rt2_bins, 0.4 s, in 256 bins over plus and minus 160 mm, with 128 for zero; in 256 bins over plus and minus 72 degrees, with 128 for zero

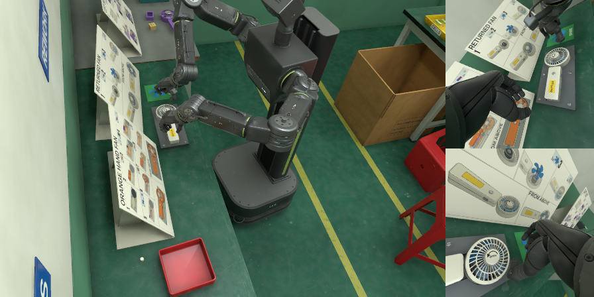R 491 -136 87, 0 0 -100, 54 -84 0, 27, tips 13 12 91, 13 66 92, 5 37 62, -8 33 56, -18 33 50. L 548 94 149, 0 0 -100, -57 82 0, 23, tips 13 -20 105, 17 -55 106, 4 -56 105, -10 -56 102, -23 -58 92. Base. Camera 875 947 1169, -35 -53 -77, -89 45 9

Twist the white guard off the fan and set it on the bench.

0 134 147 118 128 127 104 171 128 128 128 128 128 128 128 128 128 128 128 128 128 128 128 128 128 128 128 128 128 230 128 123 128 128 134 128 128 133 128 128 133 128 128 134 128 128 128 128
